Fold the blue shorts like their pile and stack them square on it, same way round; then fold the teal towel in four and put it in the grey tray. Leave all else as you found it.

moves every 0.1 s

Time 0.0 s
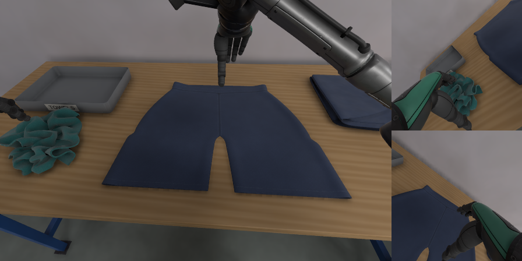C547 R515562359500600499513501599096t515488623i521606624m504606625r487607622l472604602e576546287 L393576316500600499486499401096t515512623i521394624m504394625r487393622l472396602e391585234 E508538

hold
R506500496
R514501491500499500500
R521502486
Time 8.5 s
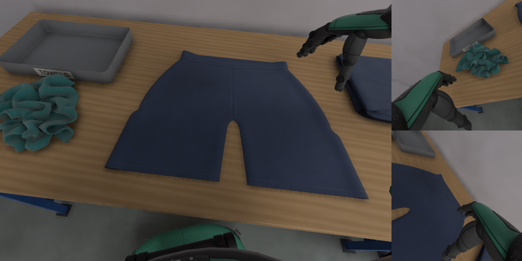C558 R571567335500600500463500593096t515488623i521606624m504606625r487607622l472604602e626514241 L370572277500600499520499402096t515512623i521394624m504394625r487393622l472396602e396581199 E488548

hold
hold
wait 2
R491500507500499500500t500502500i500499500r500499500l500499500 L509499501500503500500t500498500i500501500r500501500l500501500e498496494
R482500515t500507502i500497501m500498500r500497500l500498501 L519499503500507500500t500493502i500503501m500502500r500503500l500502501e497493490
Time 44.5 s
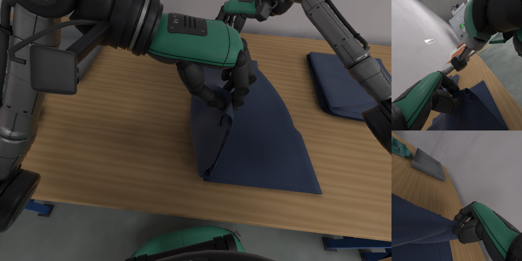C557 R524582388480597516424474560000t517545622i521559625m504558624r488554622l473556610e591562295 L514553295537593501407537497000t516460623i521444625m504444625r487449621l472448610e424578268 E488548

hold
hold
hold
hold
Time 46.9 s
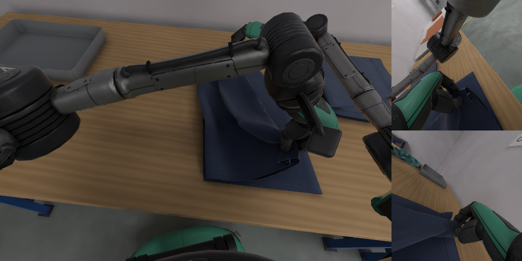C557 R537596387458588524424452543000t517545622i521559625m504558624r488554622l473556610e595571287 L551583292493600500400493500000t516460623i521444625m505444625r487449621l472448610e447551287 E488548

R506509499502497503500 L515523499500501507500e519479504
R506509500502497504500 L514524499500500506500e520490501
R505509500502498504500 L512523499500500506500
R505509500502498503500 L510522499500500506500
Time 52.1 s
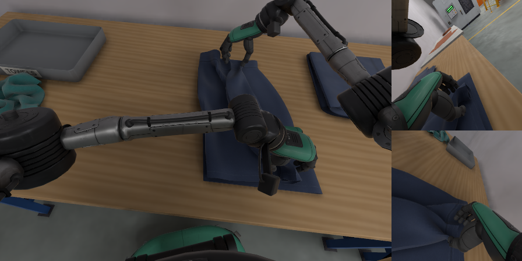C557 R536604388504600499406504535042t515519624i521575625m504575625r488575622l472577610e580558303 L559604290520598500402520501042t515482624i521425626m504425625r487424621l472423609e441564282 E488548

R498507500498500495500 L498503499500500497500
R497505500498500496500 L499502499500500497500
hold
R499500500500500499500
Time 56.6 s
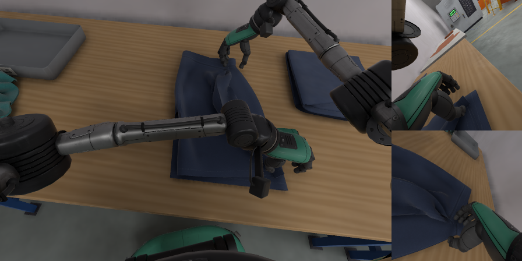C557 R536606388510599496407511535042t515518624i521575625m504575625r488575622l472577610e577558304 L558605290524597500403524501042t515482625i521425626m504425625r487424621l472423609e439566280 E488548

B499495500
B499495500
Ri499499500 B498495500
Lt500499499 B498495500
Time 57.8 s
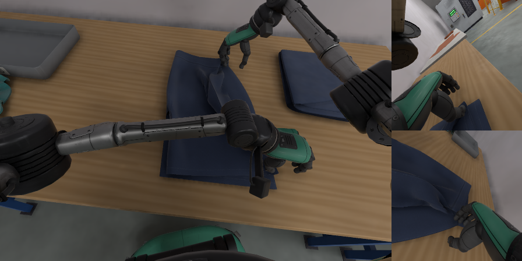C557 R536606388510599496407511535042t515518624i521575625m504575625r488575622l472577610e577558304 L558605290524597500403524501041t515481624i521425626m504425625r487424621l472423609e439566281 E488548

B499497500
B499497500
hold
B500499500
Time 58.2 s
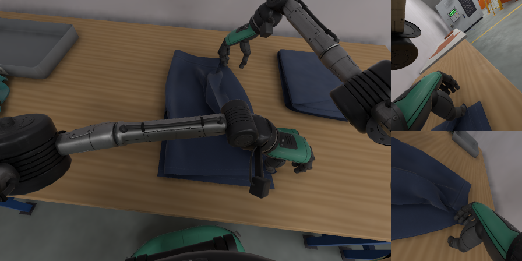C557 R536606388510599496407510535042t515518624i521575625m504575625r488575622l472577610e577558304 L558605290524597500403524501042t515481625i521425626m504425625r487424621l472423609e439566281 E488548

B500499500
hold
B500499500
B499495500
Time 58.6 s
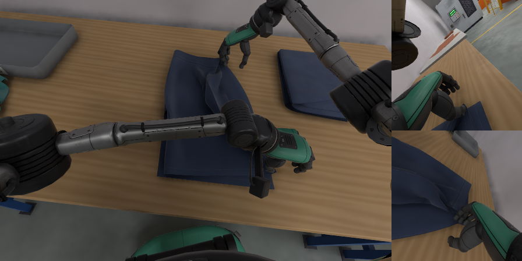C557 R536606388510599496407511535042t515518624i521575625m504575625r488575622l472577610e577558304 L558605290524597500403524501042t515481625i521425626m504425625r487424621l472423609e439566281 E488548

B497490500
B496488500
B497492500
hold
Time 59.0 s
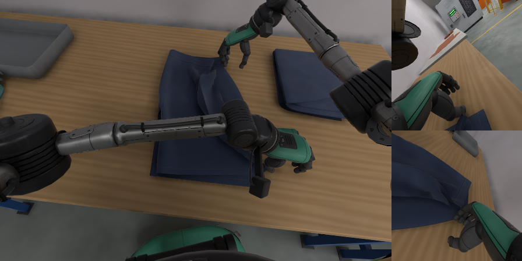C557 R536606388510599496407510535042t515518624i521575625m504575625r488575622l472577610e576558304 L558605290524597500403524501041t515481625i521425626m504425625r487424621l472423609e438566281 E488548

hold
hold
hold
hold
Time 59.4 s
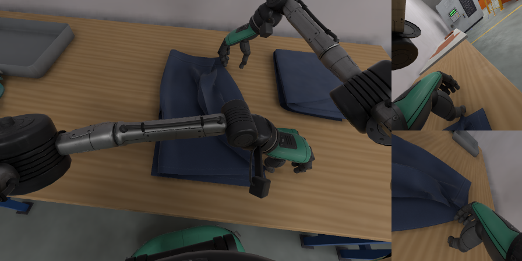C557 R536606388510599496407511535042t515518624i521575625m504575625r488575622l472577610e578558304 L558605290524597500403524501041t515481625i521425626m504425625r487424621l472423609e440566280 E488548

hold
hold
hold
hold
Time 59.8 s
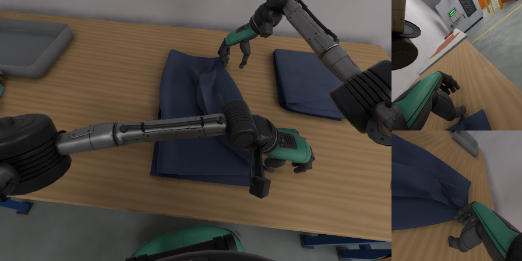C557 R536606388510599496407511535042t515518624i521575625m504575625r488575622l472577610e577558304 L558605290524597500403524501041t515481625i521425626m504425625r487424621l472423609e439566281 E488548

hold
R501496499i500501500r500501500l500501500 L499495500500499500500
R502493498500501500500t500499500m500501500 L497490501500498501500t500501500l500499500
R503490498 L495487501500498502500
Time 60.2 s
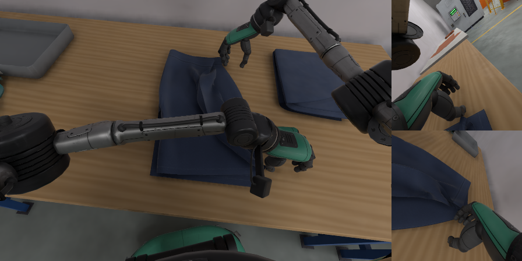C557 R536605388510599496407510535042t515518624i521575625m504575625r488576622l472578610e578557304 L558603290524597500403524499041t515481625i521425626m504425625r487424621l472423609e439565281 E488548

R504490497500501501500i500501500r500501500l500501500 L494486501499498502500m500499500r500499500
R504489497501501501500 L493486502499497501500
R504490496t500499500i500502500m500501500r500502500l500502500 L491486503500497501500i500499500
R505489495500501501500r500501500 L489485504500496502500
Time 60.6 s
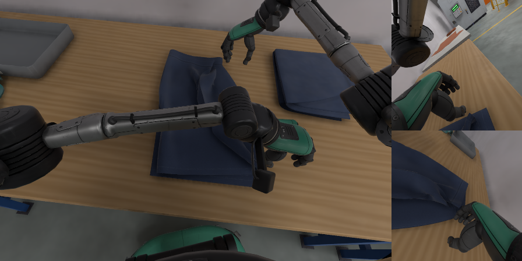C557 R538601386509600497407509537044t515518624i521576625m504576625r488577622l472579610e582557303 L554597291522598501402522495043t515482625i521425626m504424625r487423621l472422609e436563282 E488548

R505488494500502501500t500498500m500502500r500501500 L486485504500496502500t500501500l500499500
R506488494500502501500r500501500 L484485505499496502500
R506489493500502501500t501498500i500501500r500502500l500502499 L481486507499496502500i500499500m500499500r500499500
R506489491 L479486507499496503500
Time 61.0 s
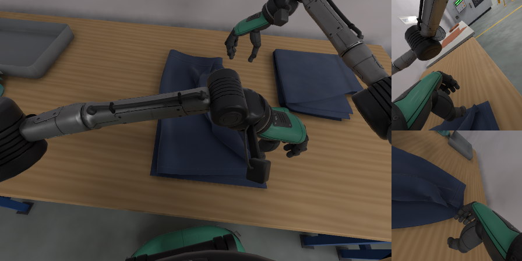C557 R540596384507600497408508539047t515516624i521577625m504578625r488578622l472580610e586557300 L547591294519598501402519489044t515483625i521424626m504424625r487423621l472421609e431559282 E488548

R507489490500501501500t500498500i500502500m500501500 L476487509499496503500t500501500l500499500
R507489489501502501500r500501500l500501500 L472488510500496502500
R507490488t500498500i500502500m500502500r500502500l500501500 L469489510500496502500i500499500m500499500r500499500
R507490487500501501500 L466490512499496503500
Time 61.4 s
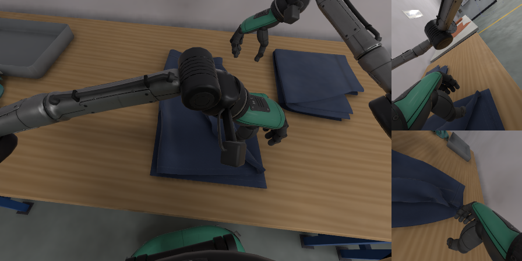C557 R543591379506600498409506541051t515514624i521579625m504579625r488580622l472582609e593558296 L535586298515599502403515483045t515483625i521423626m504423625r487422621l472420609e422556281 E488548

R508491486500502501500i500502500m500502500l500502500 L464491513499496503500t500501500l501499500e473488492
R509493485500502501500t500499500r500501500 L461493514499495503500
R509492484500502501500t500498500i500502500m500502500r500501500 L459494515499495503500t500501500i500499500m500499500r500499500
R509493483500502501500i500501500 L456495516499496503500
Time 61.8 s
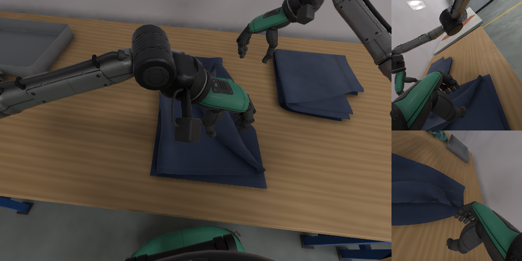C557 R547588373505600499410505544054t515513624i521581625m504581625r488582622l472584609e600557291 L518583304511599502404511476047t515484625i521422626m504422625r487422621l473419609e409552276 E488548

R508494482t500498500i500501500r500502500l500501500 L454497517499496503500t500501500l500499500
R508495481500501501500i500501500 L452499518499496503500
R509496481500502501500i500502500m500501500r500502500l501502500 L451500518499496503500t500501500i500499500m500499500r500499500
R509497481t500499500 L450500519500496502500
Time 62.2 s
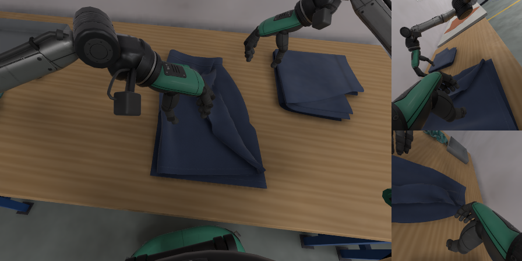C557 R551586365503600499411503546057t515511624i521583625m504582625r487583622l472585609e608556284 L498583312507600501405507470048t515485625i521421626m504421625r487421621l473419609e397550267 E488548

R509497481500501501500t500498500m500502500r500501500 L449501519500496502500t500501500l500499500
R508498481500501501500e519488481 L449503519499496503500e480493480
R509498481500502501500i500501500r500501500l500501500 L450503518499496503500i500499500e483492482
R508499481 L451504518499496502500e486495482
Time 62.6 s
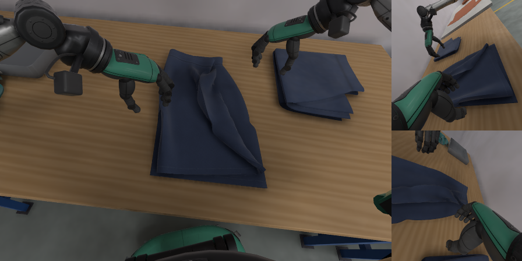C557 R555584357502600500412502548060t515509624i521584625m504584625r487584622l473586609e616551276 L476584320504600501407504465050t515486625i521421626m504421625r487420621l473418609e389548258 E488548

R508499482500501501500t500499500i500501500m500501500r500501500 L452504518499496502500
R507500483i500501500r500501500 L455505517500497502500
R506501484500501501500t500499500i500501500r500501500l500501500 L458505516500497502500t500501500m500499500r500499500l500499500
R506501485r500501500 L461505514500497502500
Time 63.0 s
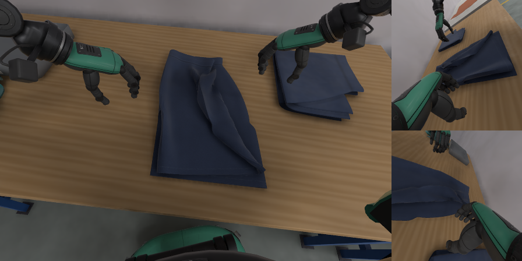C557 R558585350501600500413501550061t515509624i521585625m503585625r487585622l473588609e622544268 L456586328502600500408502460050t515486625i521420626m504420625r487420621l473418609e385547252 E488548

R506500487 L466504512500498502500
R503500492 L480502507
hold
L500500500
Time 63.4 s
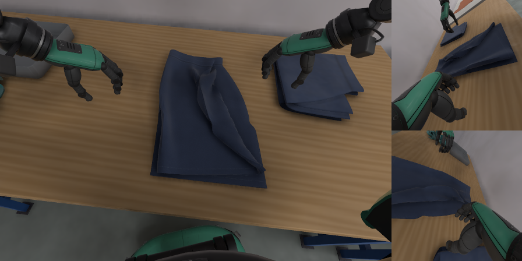C557 R559585346500600500413500550062t515508624i521585625m503585625r487586622l473588609e624538264 L447587331501600501409501458051t515486625i521420626m504420625r487419621l473417609e384547250 E488548

hold
L500500500
hold
R493499499t500499500i500501500m501502500r500501500
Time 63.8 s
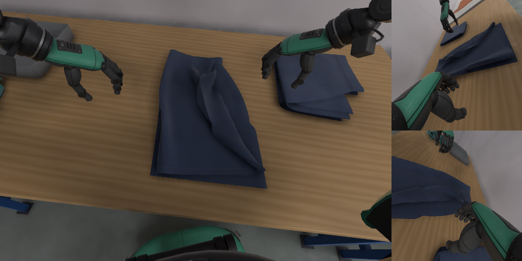C557 R559585346500600500413500550062t515508624i521585625m503585625r487586622l473588609e624538264 L447587331500600501409500458051t515486625i521420626m504420625r487419621l473417609e384547250 E488548

R481499499499497498500
R470499498499495497500t500497500i500503500m500503500r500503500l500502500
R463499498499494496500
R459499497499493496500t500496500i500504500m500503500r500504500l500502500
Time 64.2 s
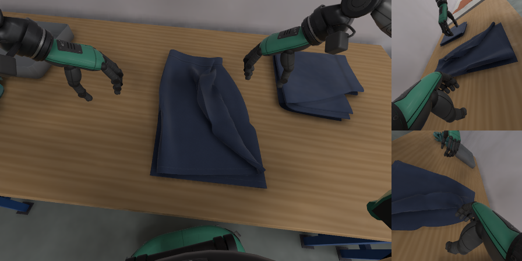C557 R548585345504600499410504544066t515506624i521587625m504588625r487588622l472590609e618549272 L447587331500600500409500458051t515486625i521420626m504420625r487419621l473417609e384547250 E488548

R456500496499492495500l500502499
R456501496499491495500t500496500i500504500m500504500r500504500l500503499
R457502496498491495500l500503499
R459504496498491495500t500496500i500504500m500504500r500504500l500505498
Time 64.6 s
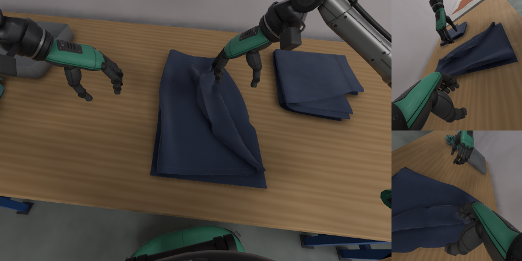C557 R527585343513599497406513530075t515502624i521592625m504592625r487593622l472593608e606558285 L447587331500600500409500458051t515486625i521420626m504420625r487419621l473417609e384547250 E488548

R462506495499490495500r500502500
R466507495499490495500t500496500i500503500m500504500r500503500l500504498
R470508495499491495500i500502500
R474509495499492495500t500497500i500503500m500503500r500503500l499504498
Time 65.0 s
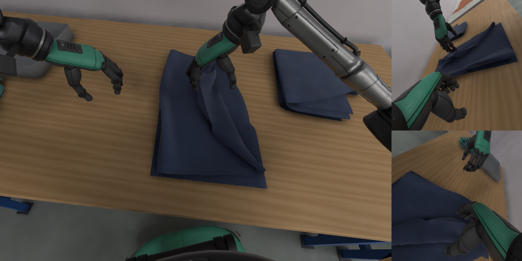C557 R513589341522598498404522516083t515498624i521595625m504596625r487596622l473594607e592562294 L447587331500600500409500458051t515486625i521420626m504420625r487419621l473417609e384547250 E488548

R478509495499492496500m500502500
R482509496499493496500t500498500i500503500m500503500r500503500l499505498
R486508496499494497500m500502500
R492509497499496498500i500501500
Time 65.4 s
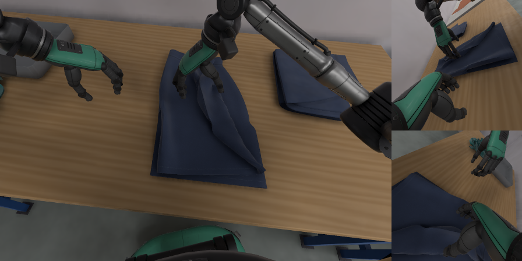C557 R506593339527596498404527506088t515495624i521599625m504598625r487599622l472598605e584563298 L447587331500600500409500458051t515486625i521420626m504420625r487419621l473417609e384547250 E488548

R499512499
R503515500
R505517501
R505518500
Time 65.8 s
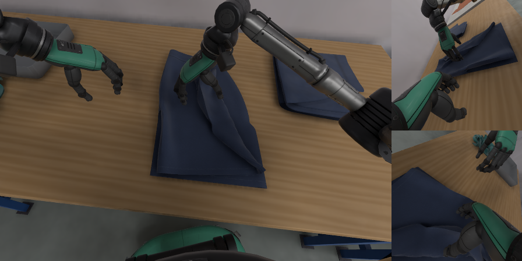C557 R507598340528596498404528506088t515495624i521599625m504598625r487599622l472599605e584565297 L447587331500600500409500458051t515486625i521420626m504420625r487419621l473417609e384547250 E488548

R504516500
R507511500
R514505500
R518501499
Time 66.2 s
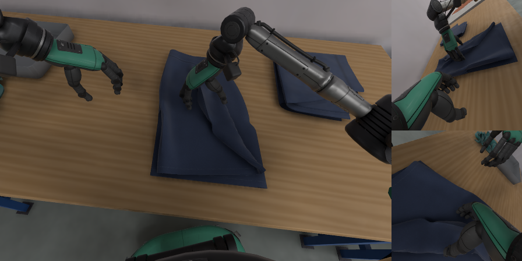C557 R511604340528596498404528506088t515495624i521599625m504598625r487599622l472599605e588567295 L447587331500600500409500458051t515486625i521420626m504420625r487419621l473417609e384547250 E488548

R519499499
R519499499
R518500498
R519500499
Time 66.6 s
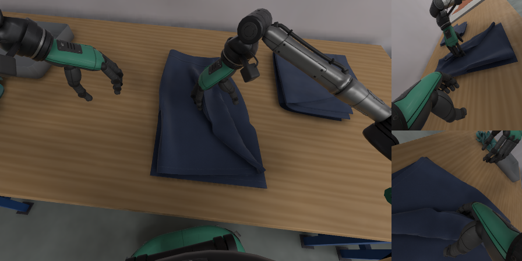C557 R518604339527596499404527506088t515495624i521599625m504598625r487599622l472599605e594565291 L447587331500600500409500458051t515486625i521420626m504420625r487419621l473417609e384547250 E488548

R519500499
R519499499
R519499499
R519500499e514492493
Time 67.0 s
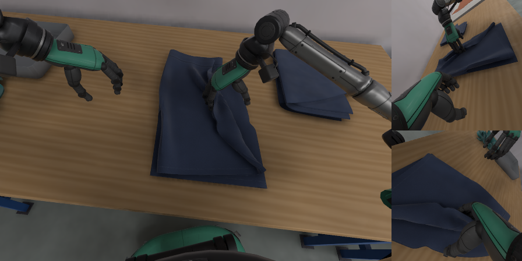C557 R528604339527596498404527506089t515495624i521599625m504599625r487599622l472599605e600564288 L447587331500600500409500458051t515486625i521420626m504420625r487419621l473417609e384547250 E488548

R518500499
R518500499
R519500499
R519499499
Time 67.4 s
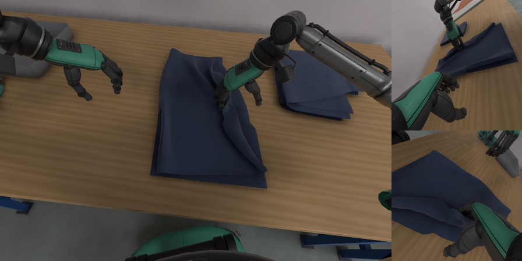C557 R536603339527596498404527506089t515495624i521599625m504599625r487599622l472599605e605560284 L447587331500600500409500458051t515486625i521420626m504420625r487419621l473417609e384547250 E488548

R519499499
R519500499
R519500499
R519500499m500499500
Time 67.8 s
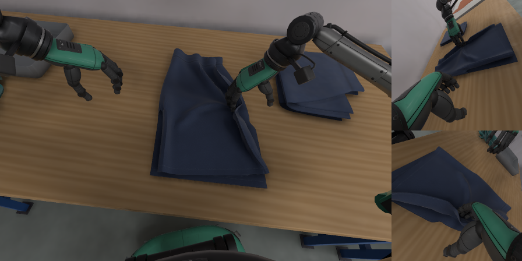C557 R543603338527596498404527506089t515495624i521599625m504599625r487599622l472599605e610557280 L447587331500600500409500458051t515486625i521420626m504420625r487419621l473417609e384547250 E488548

R518500499
R518500498
R519499498500499499500
R520496498500501501500
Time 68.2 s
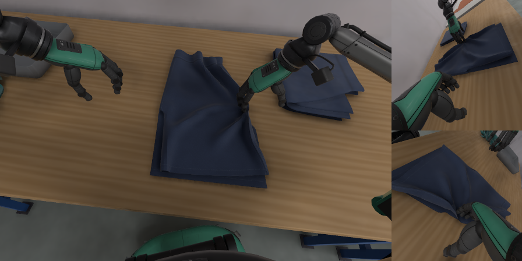C557 R552603338527596499404527506089t515495624i521599625m504599625r487599622l472599605e614554276 L447587331500600500409500458051t515486625i521420626m504420625r487419621l473417609e384547250 E488548

R521492497500503504500
R523488496500505506500
R524487495500506507500
R518489496501505506500
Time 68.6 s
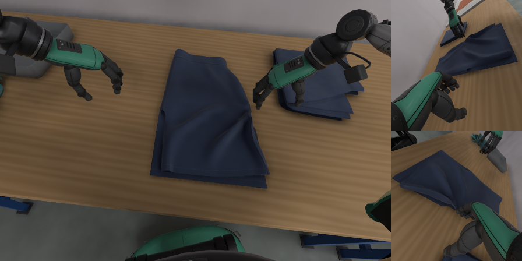C557 R562598336519598498403519513088t515495624i521599625m504598625r487599622l472599605e621545268 L447587331500600500409500458051t515486625i521420626m504420625r487419621l473417609e384547250 E488548

hold
R501499500
hold
hold
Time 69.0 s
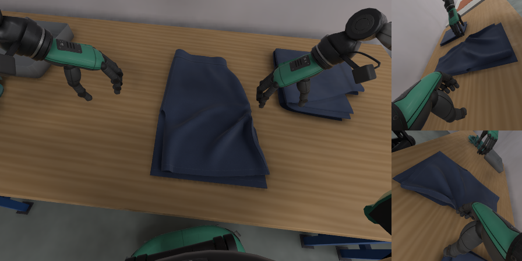C557 R562598336517598498403517514088t515495624i521599625m504598625r487599622l472599605e623542266 L447587331500600500409500458051t515486625i521420626m504420625r487419621l473417609e384547250 E488548

hold
R499500500 L499499499 B500500498
R497500501500499500500 L497499498500499500500 B500500497
R496500502 L496500498 B500500495
R494500503500498500500 L495500497500499500500 B500500493
